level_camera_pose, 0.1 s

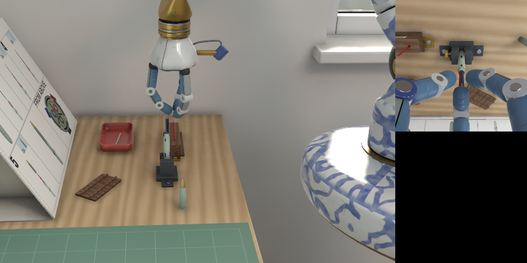R -38 465 1070, -1 100 0, -43 0 -90, 10, tips 0 -15 146, 13 7 147, -8 5 143. Camera 616, 1 43 90, 100 -2 0
R491616517499600500457500410010t500500500i500500500m500500500

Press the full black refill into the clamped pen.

R491617518500600500457500410014m493504505
